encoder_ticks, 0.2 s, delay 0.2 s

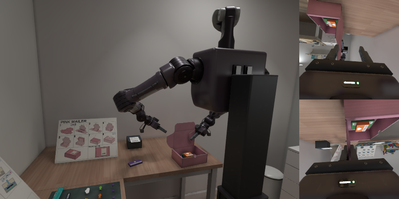R joints 49 47 -91 82 -32 29 24, 417 -79 136, -7 82 -58, -100 -8 0, 8. L joints 31 55 -53 89 -52 23 21, 455 143 211, 6 -82 -57, 100 8 0, 65. Torso joints 932. Base. Camera -560 563 602, 94 -29 -15, -29 -96 2
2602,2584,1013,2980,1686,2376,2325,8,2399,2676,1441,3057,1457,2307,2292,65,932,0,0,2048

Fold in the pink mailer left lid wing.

2601,2584,1013,2980,1687,2376,2324,6,2366,2610,1395,2949,1502,2311,2205,65,932,0,0,2048
